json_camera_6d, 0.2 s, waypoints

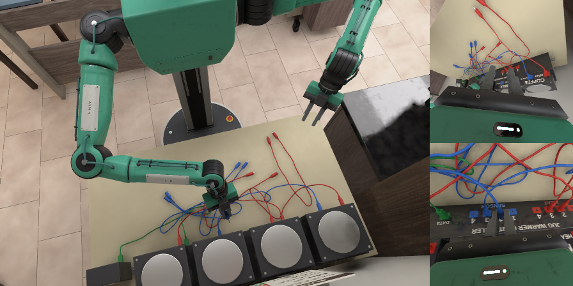R 41 254 978, 23 76 61, 92 -38 12, 11. L 325 -80 936, -24 74 63, 84 48 -25, 26. Base. Camera 1098, -4 -40 -91
{"right": {"position": [0.041, 0.254, 0.978], "rotation": [-0.322, -0.537, 0.780, 0.919, -0.376, 0.121], "gripper": 0.011}, "left": {"position": [0.325, -0.080, 0.936], "rotation": [0.487, -0.469, 0.737, 0.841, 0.481, -0.249], "gripper": 0.026}, "base": [0.000, 0.000, 0.000]}

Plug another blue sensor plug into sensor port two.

{"right": {"position": [0.046, 0.279, 0.984], "rotation": [-0.205, -0.571, 0.795, 0.965, -0.254, 0.066], "gripper": 0.000}, "left": {"position": [0.325, -0.080, 0.936], "rotation": [0.487, -0.469, 0.737, 0.841, 0.481, -0.249], "gripper": 0.026}, "base": [0.000, 0.000, 0.000]}
